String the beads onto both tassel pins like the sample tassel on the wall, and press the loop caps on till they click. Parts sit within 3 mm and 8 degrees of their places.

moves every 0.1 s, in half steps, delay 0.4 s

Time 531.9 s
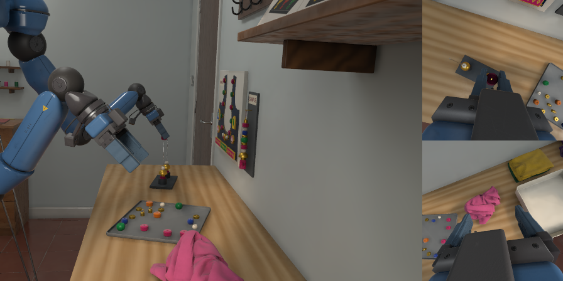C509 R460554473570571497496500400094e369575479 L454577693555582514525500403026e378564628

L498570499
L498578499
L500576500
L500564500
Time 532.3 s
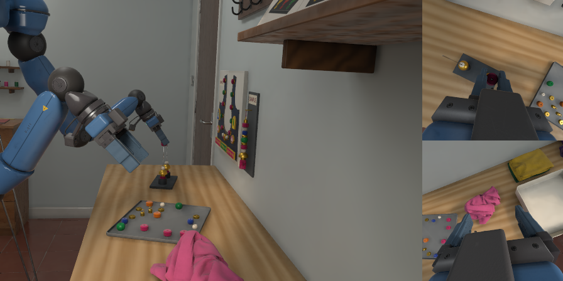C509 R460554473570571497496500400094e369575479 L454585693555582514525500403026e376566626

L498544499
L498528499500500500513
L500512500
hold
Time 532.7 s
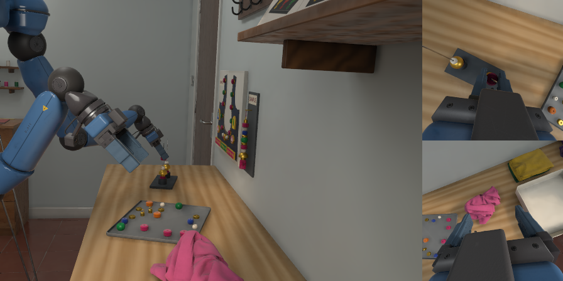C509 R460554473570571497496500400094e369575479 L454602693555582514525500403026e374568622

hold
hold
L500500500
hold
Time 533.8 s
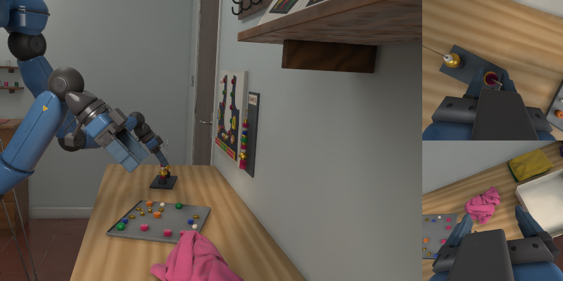C509 R460554473570571497496500400094e369575479 L452604693555582514525500403039e372569621

L453502408500506500500
L486508393500506500500
L508512388500506500500
L516514387500508500500
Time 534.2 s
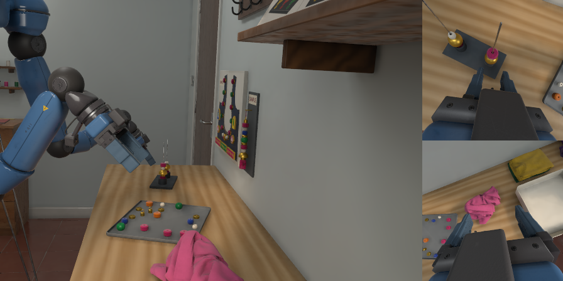C509 R460554473570571497496500400094e369575479 L436602683555582514524500403039e362574610

L517514390498508499500
L517514390498506499500
L515512389500506500500
L515512389500508500500
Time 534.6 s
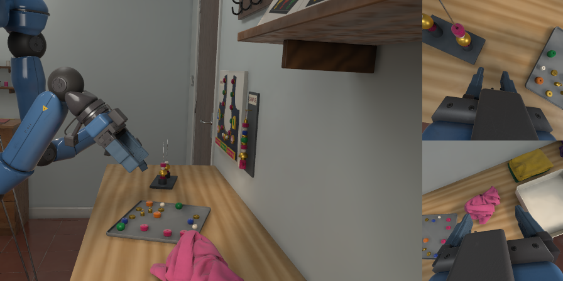C509 R460554473570571497496500400094e369575479 L436605659556582512519501402039e353578594

L517512390498508499500
L517514390498506499500
L515514389500506500500
L514512390499508502500
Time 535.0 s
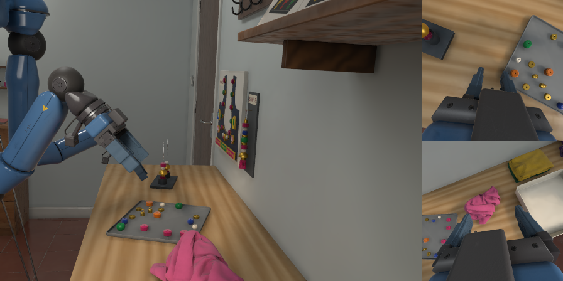C509 R460554473570571497496500400094e369575479 L439608635556582509514501401039e343578585

L517512390497508500500
L517512390498508499500
L517514390498508499500
L517514390500508500500
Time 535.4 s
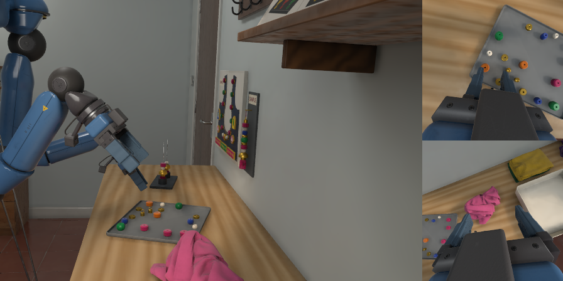C509 R460554473570571497496500400094e369575479 L443611611556582506510501400039e334577585

L517512390500506500500
L515512392497506500500
L516512400497506500500
L513508423500506500500
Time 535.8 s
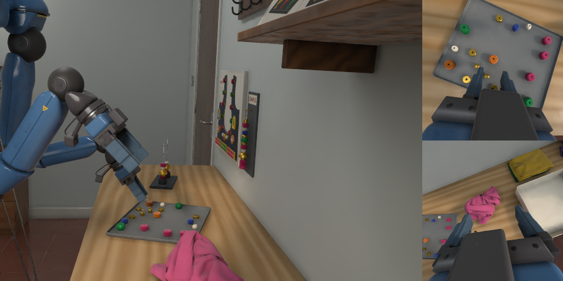C509 R460554473570571497496500400094e369575479 L446613587557582503504501400039e334577590

L507506449
L504502475
L501500493
hold
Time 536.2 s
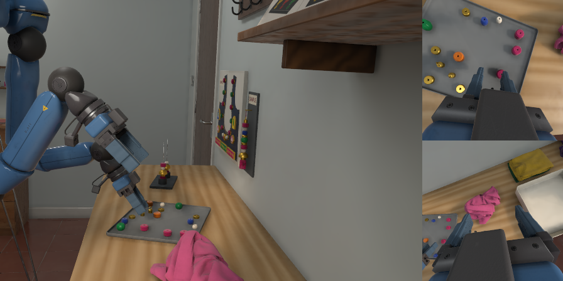C509 R460554473570571497496500400094e369575479 L449616566557582501500501400039e341578592

hold
hold
hold
L510512500
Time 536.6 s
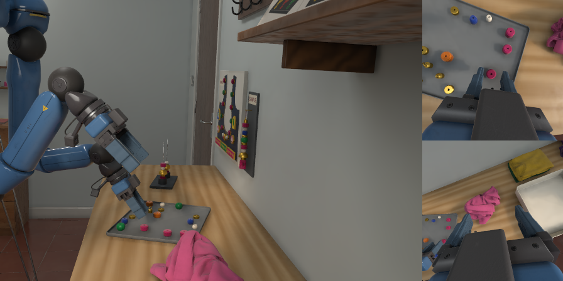C509 R460554473570571497496500400094e369575479 L450616562557582500500501400039e342578592

L518526499
L516536500
L507540501
L502532501
L500522500500500500461
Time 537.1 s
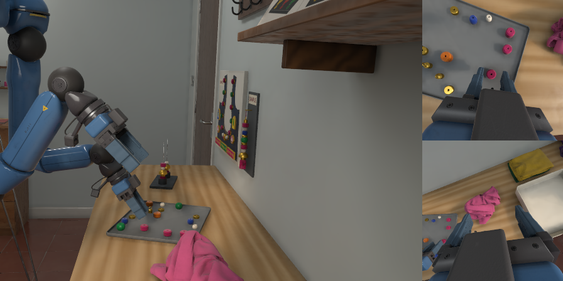C509 R460554473570571497496500400094e369575479 L452619562557582500500501400039e344578591

L500512500
L500504500
hold
hold
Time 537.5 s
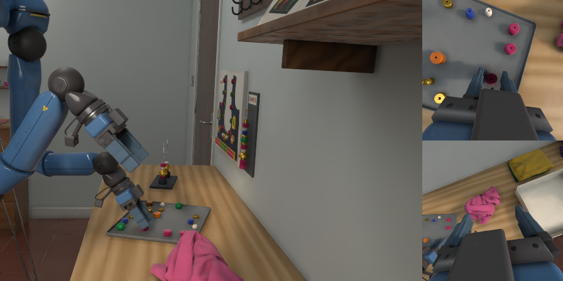C509 R460554473570571497496500400094e369575479 L453626562557582500500501400039e345578591

hold
hold
hold
L500480500
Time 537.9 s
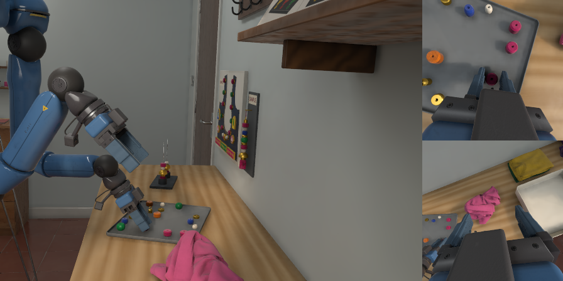C509 R460554473570571497496500400094e369575479 L453627562557582500500501400026e345578591

L499456504
L500440523
L501434547500498500500
L501442575500496500500
L500454595500494500500
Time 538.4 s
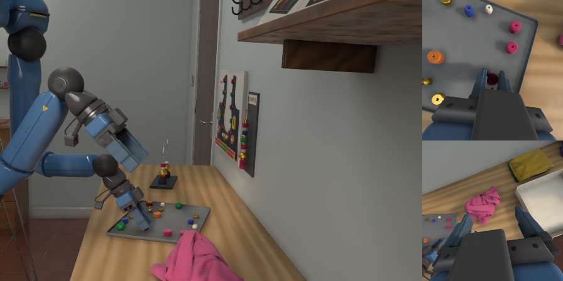C509 R460554473570571497496500400094e369575479 L453624562557582500500500400026e345578591

L503462602500494500500
L503462602500494500500
L503462602500494500500
L503462602501494498500
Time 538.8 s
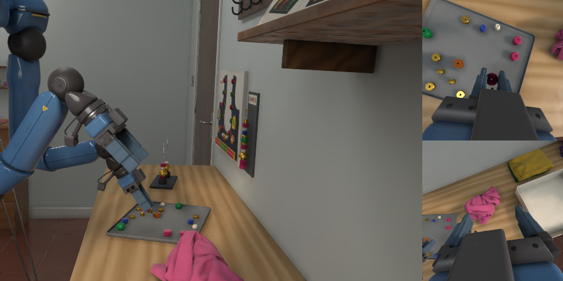C509 R460554473570571497496500400094e369575479 L453611575557582501501500400026e342578590

L503464602503494500500
L503464602502494501500
L503462602500494500500
L503462602500494500500
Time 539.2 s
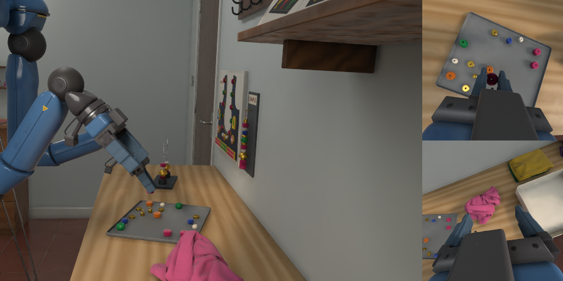C509 R460554473570571497496500400094e369575479 L453602600557582503506499400026e344578589

L503462602502494501500
L501464604502494501500
L500462602500494500500
L501462601500494500500
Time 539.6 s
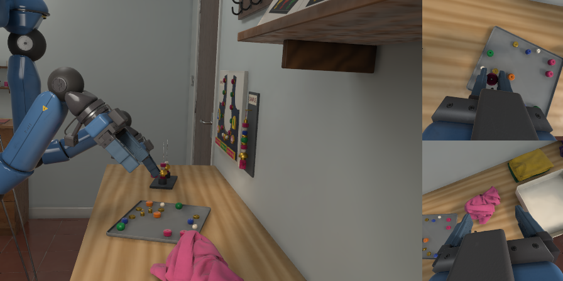C509 R460554473570571497496500400094e369575479 L454594620557582505509499400026e353578591

L503462602502494501500
L503462602502494501500
L501462601501494498500
L501464601501494498500
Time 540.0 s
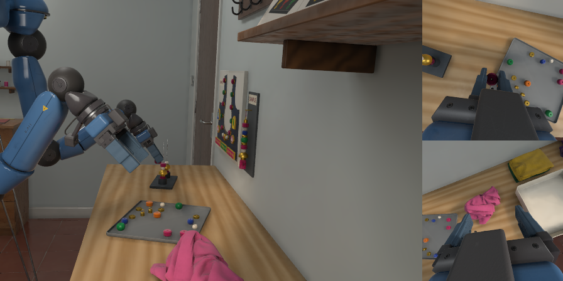C509 R460554473570571497496500400094e369575479 L454586643557582507513499401026e364576600

L501466604500494500500
L500472605500494500500
L502480607500494500500
L502488607
